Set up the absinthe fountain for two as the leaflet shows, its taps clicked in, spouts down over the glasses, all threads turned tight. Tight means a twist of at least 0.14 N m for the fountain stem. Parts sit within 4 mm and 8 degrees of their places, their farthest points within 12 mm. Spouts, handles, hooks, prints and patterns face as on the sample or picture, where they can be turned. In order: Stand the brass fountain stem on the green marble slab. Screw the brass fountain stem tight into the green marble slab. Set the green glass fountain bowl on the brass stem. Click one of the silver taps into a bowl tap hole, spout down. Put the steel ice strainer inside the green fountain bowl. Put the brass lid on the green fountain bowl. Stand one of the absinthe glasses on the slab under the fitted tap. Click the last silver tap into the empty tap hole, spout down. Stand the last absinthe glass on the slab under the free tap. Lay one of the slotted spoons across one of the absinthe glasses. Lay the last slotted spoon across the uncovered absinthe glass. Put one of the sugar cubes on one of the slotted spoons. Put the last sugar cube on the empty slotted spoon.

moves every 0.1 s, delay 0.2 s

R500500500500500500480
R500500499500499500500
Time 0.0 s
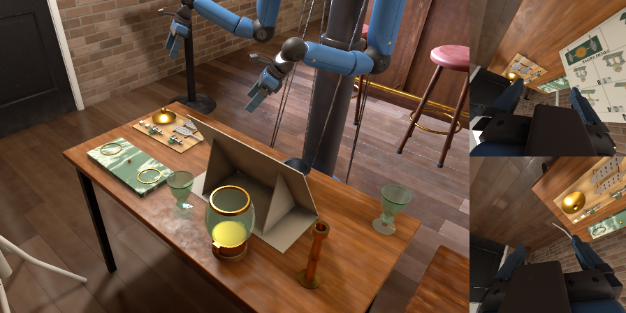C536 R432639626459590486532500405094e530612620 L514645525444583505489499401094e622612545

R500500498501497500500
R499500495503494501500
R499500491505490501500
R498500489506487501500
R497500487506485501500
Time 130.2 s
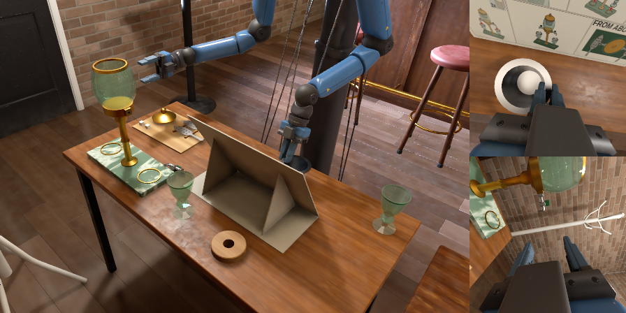C536 R412639572432500427500400499062e527612622 L546685497475593472426500567013e623599552

L477456499498506504500
L471455498498507504500
L468456498498508505500
L466457499497508505500
L465458500497507505500
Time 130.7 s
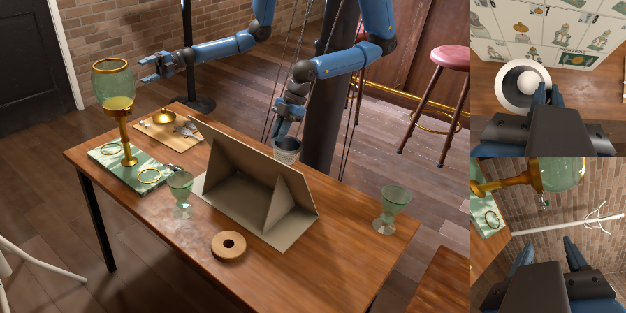C536 R412639572432500427500400499062e527612622 L535662497466590473433497574013e625598550

L464459500498508504500
L463460499498508504500
L462460500497508504500
L462461500497508503500
L461462501497508503500
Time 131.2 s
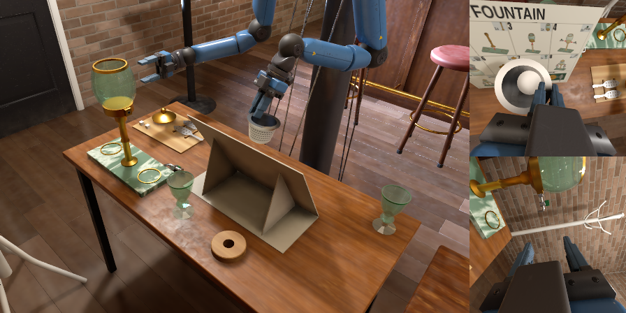C536 R412639572432500427500400499062e527612622 L515639497455585474445496583013e616605541

L460463501497508502500
L459464502498508502500
L459465502498509502500
L458466503497509501500
L457467504498508500500
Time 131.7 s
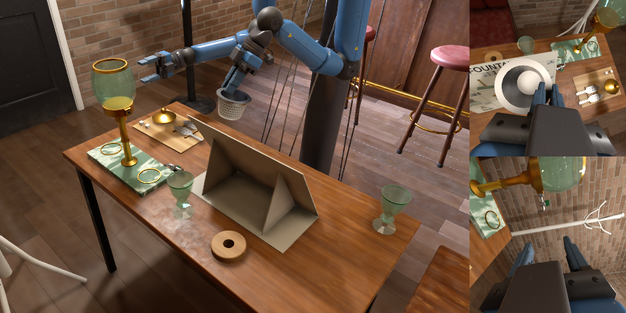C536 R412639572432500427500400499062e527612623 L493618497447582478459498591013e592612530

L456468505498509499500
L456470505498509499500
L456471506498509499500
L456472507499509498500
L455474509499510497500
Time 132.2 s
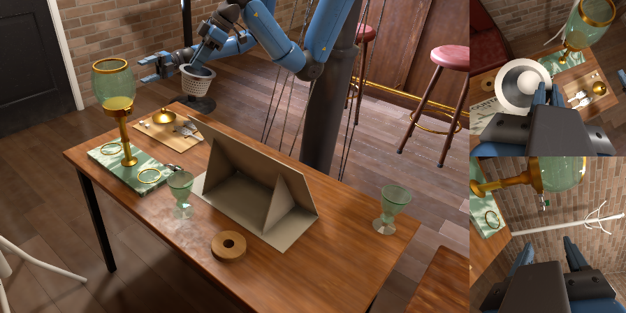C536 R412639572432500427500400499062e527612623 L469601500445582484475502597013e560609522

L454476510499510497500
L453479511499509496500
L453481513500510496500
L453483515500510495500
L453486516500510495500
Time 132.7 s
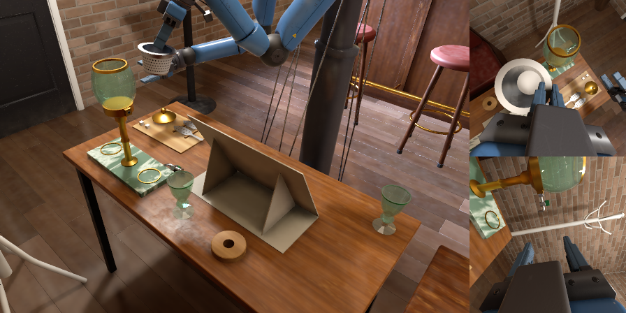C536 R412639572432500427500400499062e527612623 L443588505449586492493505600013e531596519

L453490519501510495500
L454494520501510494500
L460501520501509495500
L468506518502508496500
L481509512501506497500
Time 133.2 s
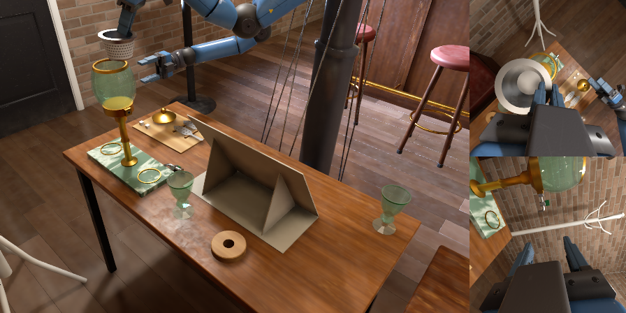C536 R412639572432500427500400499062e527612623 L417583515459591503513503599013e509575520

L491510506501503499500
L498507502500501500500
hold
L501500500500500500500
hold
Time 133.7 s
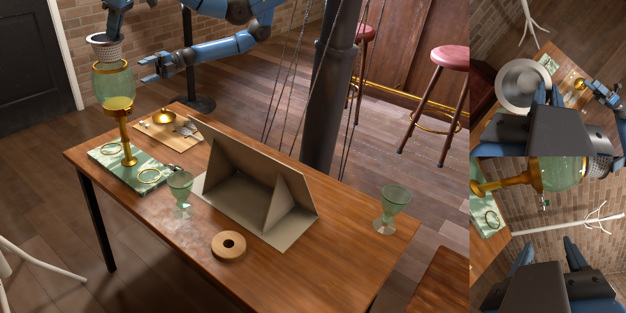C536 R412639572432500427500400499062e527612623 L409587519463593507521501598013e503566521

hold
hold
hold
L500504500
L500510500
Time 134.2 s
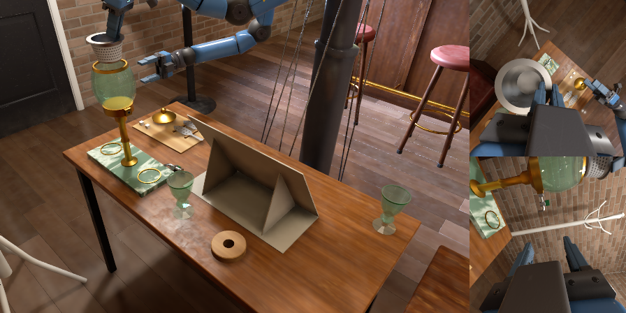C536 R412639572432500427500400499062e527612622 L409587519463593507521500598013e504566521

L500518500500500499500
L499525500
L500528500500500499500
L500527500
L500521500
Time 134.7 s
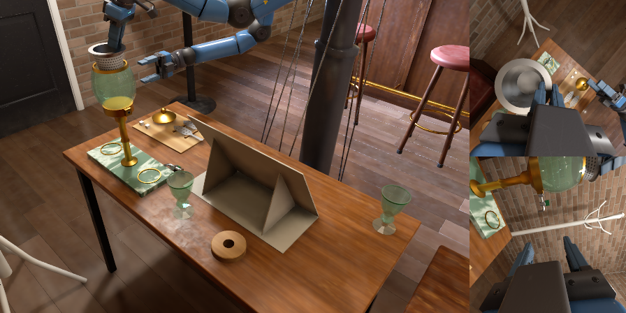C536 R412639572432500427500400499062e527612622 L409596519464593508521500598013e505568521

L501515500
L501508500
L501505500
L500503501
hold
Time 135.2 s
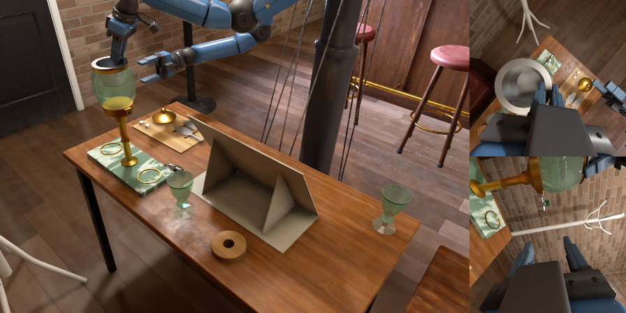C536 R412639572432500427500400499062e527612622 L409606519465593508521500598013e507571521

L501500500
hold
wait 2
L500500500500500500528
hold
hold
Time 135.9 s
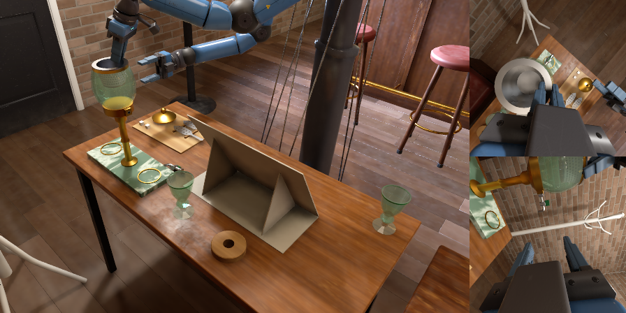C536 R412639572432500427500400499062e527612622 L409606520464593508521500598013e507572521

hold
hold
hold
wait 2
R501500500502499501494 L502495500
R501502500504498502500 L504489499
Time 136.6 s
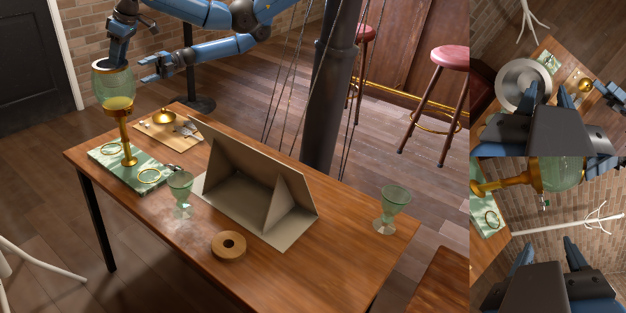C536 R412639572432500427500400499062e527612622 L409606520464593508521500598041e507572521

R502503501506497503500 L508481498
R503505501509495505500 L511474498
R504506501513493507500 L515472497
R505507502514493508500 L519476496500499500500
R505507502514492508500 L526490494
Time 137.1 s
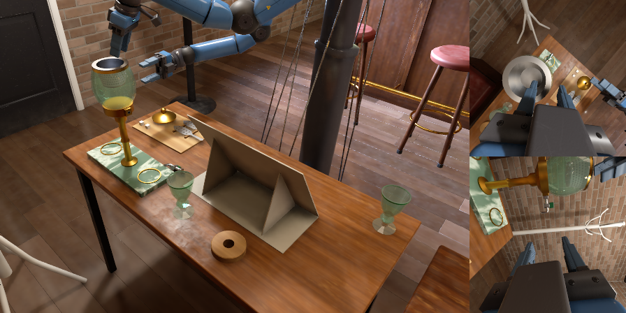C536 R413640572436504423505401490056e526612623 L412598519464593508521500598041e508573521

R505508502514491508500 L533505492500498499500
R505507501514491509500 L538517491500497499500
R505507501514491509500 L541524491500497500500
R505507502514491509500 L542527491500498500500
R505507502513491509500 L540527491500498499500
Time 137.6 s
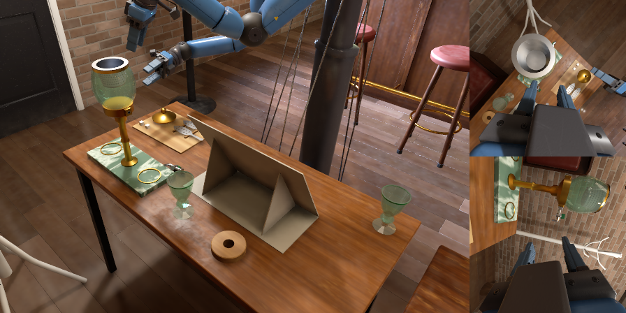C536 R416645573447516417524409466056e524612623 L428596516464593506518500598041e516583520

R505507502513490509500 L535524492500498499500
R505507502513490509500 L529519494500498500500
R504507502512490509500 L520512496
R504508502512490509500 L512507497
R504508502512489509500 L505503499
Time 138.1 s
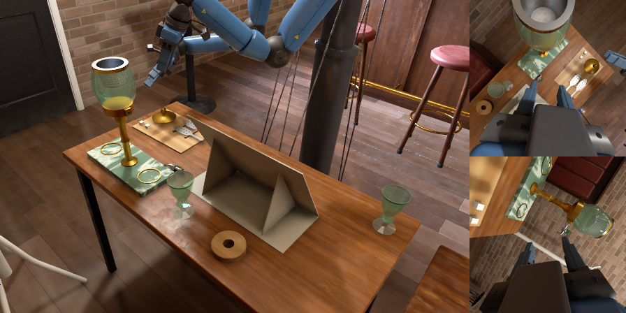C536 R418649574458530414547426451056e521612623 L448609511464593505514500599041e535598519

R504507503512489509500
R504507503512489510500
R505507502511489510500
R505506502511489510500 L501499500
R504506503511489509500
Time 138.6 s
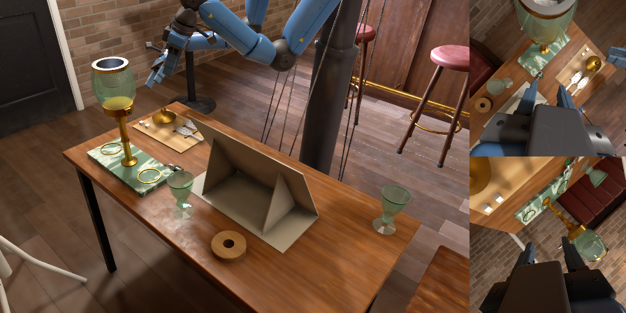C536 R421653575469543415569449449056e517611623 L451611510464593505514500599041e538600519

R504507503511488509500
R504507503510488510500
R504507503510488510500
R504506503510488510500 L500500500
R504506503510488510500
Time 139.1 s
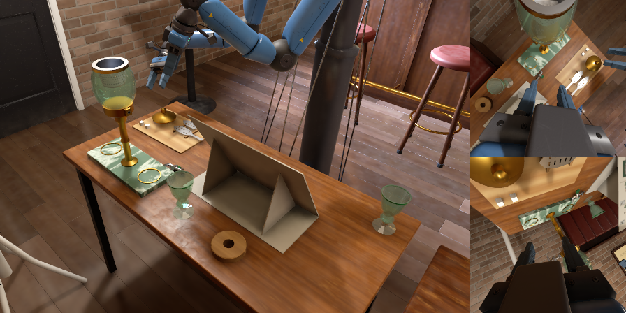C536 R423657577478555419587473458056e515611623 L451611510464593505514500599041e538600519

R503506503510488509500
R503506503510488509500
R504506504510488510500
R504506504510488510500
R504506503510488509500
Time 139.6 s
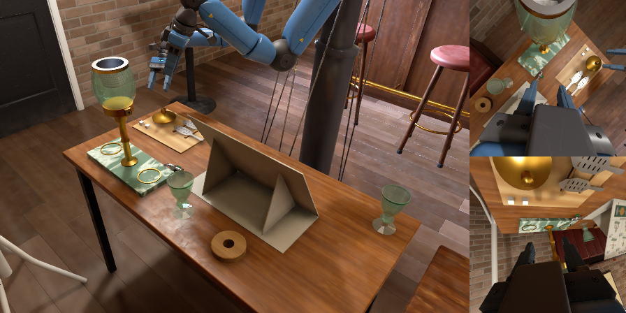C536 R425660578485566427597497477056e513610623 L451611510464593505514500599041e538600519

R503506503510487509500
R503506504510487509500
R503506504510488509500
R503506504510488509500
R503506504510487509500
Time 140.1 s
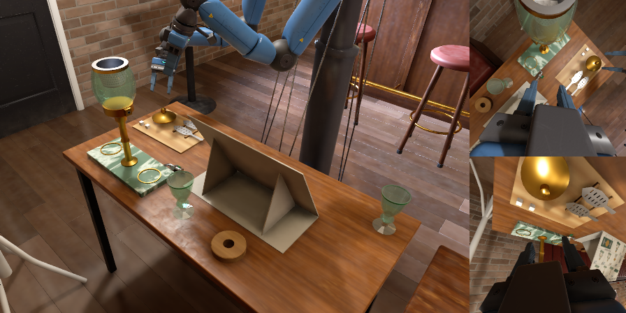C536 R427664581488577437598517503056e513610622 L451611510464593505514500599041e538600519

R503505504510487509500
R503505504510487509500
R503506504510487509500
R503506504510488509500
R503505504510488508500
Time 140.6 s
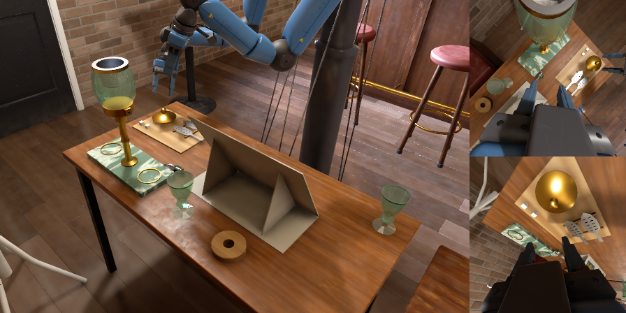C536 R428667583488586450590531531056e515611621 L451611510464593505514500599041e538600519

R503505504511487508500
R502505504511487508500
R502505504511488508500
R502505505511488508500
R502505505512488507500
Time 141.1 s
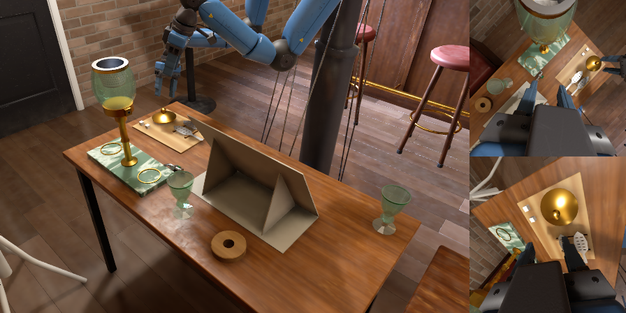C536 R430670585484592465574535558056e518611620 L451611510464593505514500599041e538600519

R502505504512488507500
R501505503512488507500
R501505504512488507500
R501505504513488506500
R500506504513488506500
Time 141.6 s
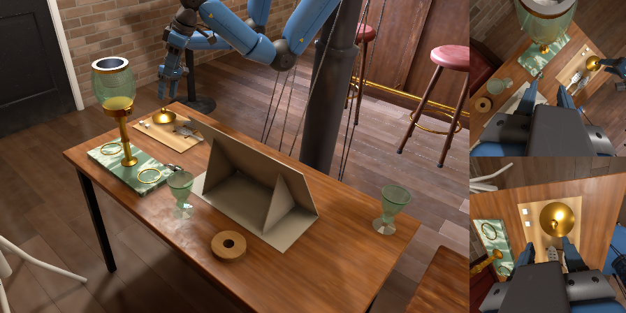C536 R430673587477595481553529580056e521612620 L451611510464593505514500599041e538600519

R499506504513489506500
R499505503513489506500
R499504503512490505500
R498503503511492503500
R499502501508495502500
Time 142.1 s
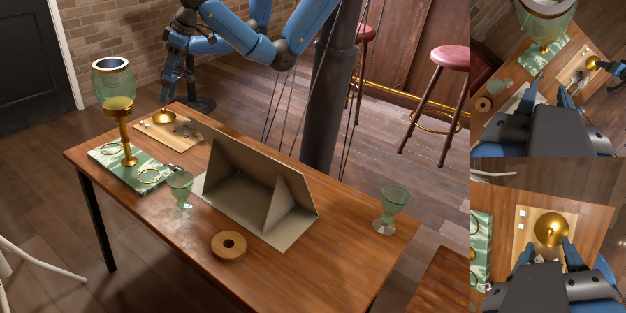C536 R430677589468595499530511595056e523612619 L451611510464593505514500599041e538600519

R499501500504497502500
R500501501502499501500
hold
R500500500500500500500
hold
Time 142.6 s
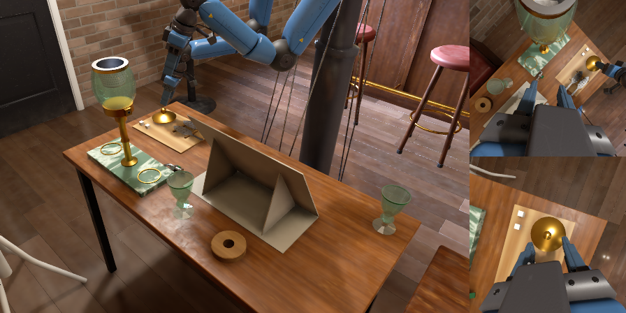C536 R430678590463593508521500598056e523612619 L451611510464593505514500599041e538600519

hold
hold
hold
R501499500
R501499499
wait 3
R498504501
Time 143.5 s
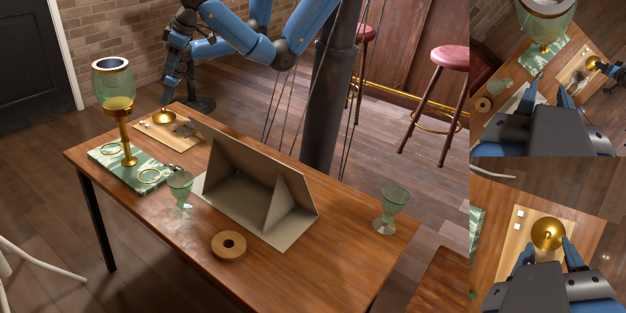C536 R430678590463593508521500598056e523612619 L451611510464593505514500599041e538600519

R495509501
R491516502
R490522502
R491522502
R493518501
